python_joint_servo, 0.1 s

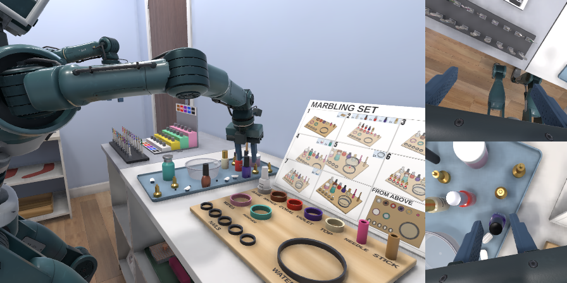R joints 99 45 -114 72 -79 58 4, 611 -315 75, 28 11 -96, 35 -94 0, 40. L joints 123 53 -101 112 -66 98 -122, 393 223 263, 0 0 -100, 0 -100 0, 110. Torso joints 340. Base. Camera -37 -863 335, 65 72 -23, 74 -67 -1
right.servo_j([1.735, 0.792, -1.995, 1.259, -1.377, 1.017, 0.063])
right.gripper.move(0.040)
left.servo_j([2.146, 0.928, -1.754, 1.946, -1.151, 1.707, -2.125])
left.gripper.move(0.110)
torso.move(0.340)
base.move(0.000, 0.000, 0.000)

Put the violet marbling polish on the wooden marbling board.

right.servo_j([1.713, 0.789, -1.997, 1.255, -1.384, 0.995, 0.064])
